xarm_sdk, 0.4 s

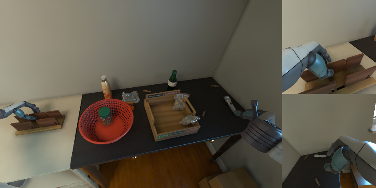R 626 -395 1024, 76 16 -63, 20 -98 0, 34, tips 21 31 154, 30 85 154, 6 85 154. L 507 829 826, 23 -35 -91, -92 -38 -9, 31, tips 21 -32 153, 30 -84 154, 6 -84 154. Base. Head 12 44. Camera 139 17 1528, 70 15 -69, 21 -98 0
right.set_servo_cartesian([625.6, -394.6, 1024.3, -179.9, -50.7, 11.5])
right.set_gripper_position(242)
right.move_thumb(21.3, 30.8, 153.6)
right.move_index(30.0, 84.9, 154.2)
right.move_middle(6.0, 85.2, 154.3)
left.set_servo_cartesian([506.6, 828.7, 826.3, -174.6, -24.4, -69.6])
left.set_gripper_position(224)
left.move_thumb(21.4, -32.2, 153.3)
left.move_index(30.0, -83.9, 154.4)
left.move_middle(6.0, -83.9, 154.4)
base.move(0.0, 0.0, 0.0)
head.move(12.1, 44.0)

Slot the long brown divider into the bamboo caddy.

right.set_servo_cartesian([625.8, -394.6, 1024.2, -179.9, -50.7, 11.5])
right.set_gripper_position(243)
right.move_thumb(21.2, 31.0, 153.6)
right.move_middle(6.0, 85.6, 154.4)
left.set_servo_cartesian([506.5, 829.7, 821.3, -174.6, -24.3, -69.3])
left.set_gripper_position(227)
left.move_thumb(21.2, -31.6, 153.0)
left.move_index(30.8, -83.7, 154.2)
left.move_middle(5.7, -84.0, 154.1)
base.move(0.0, 0.2, 0.0)
head.move(11.9, 44.0)
